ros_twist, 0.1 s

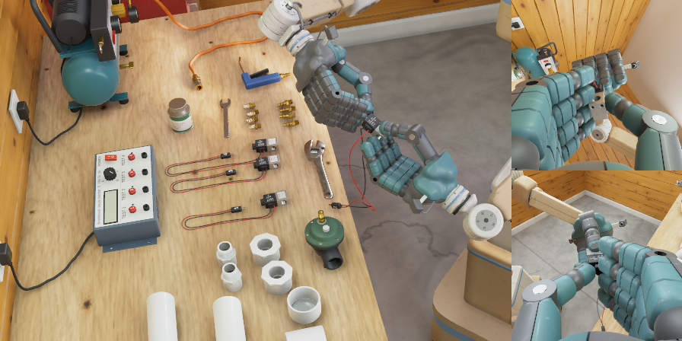R 550 -260 1209, 15 86 -49, 99 -15 4, 3, tips 0 -16 178, 43 13 183, 14 13 183, -14 13 183, -43 13 183. L 565 -191 1170, -3 -90 43, -24 42 87, 12, tips 0 24 179, 43 -14 183, 14 -14 183, -14 -14 183, -43 -14 183. Camera 1689 514 2359, -52 -51 -69, -61 78 -11

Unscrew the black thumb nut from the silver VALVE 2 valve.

right_twist: {linear: {x: 0.000, y: 0.000, z: 0.000}, angular: {x: 0.00, y: 0.00, z: 0.00}}
right_gripper: {position: 0.007}
right_thumb: {thumb_x: 0.000, thumb_y: -0.015, thumb_z: 0.001}
right_index: {index_x: 0.000, index_y: 0.017, index_z: 0.002}
right_middle: {middle_x: 0.000, middle_y: 0.017, middle_z: 0.002}
right_ring: {ring_x: 0.000, ring_y: 0.017, ring_z: 0.002}
right_little: {little_x: 0.000, little_y: 0.017, little_z: 0.002}
left_twist: {linear: {x: 0.000, y: 0.000, z: 0.000}, angular: {x: 0.00, y: 0.00, z: 0.00}}
left_gripper: {position: 0.000}
left_thumb: {thumb_x: 0.000, thumb_y: 0.000, thumb_z: 0.000}
left_index: {index_x: 0.000, index_y: 0.000, index_z: 0.000}
left_middle: {middle_x: 0.000, middle_y: 0.000, middle_z: 0.000}
left_ring: {ring_x: 0.000, ring_y: 0.000, ring_z: 0.000}
left_little: {little_x: 0.000, little_y: 0.000, little_z: 0.000}
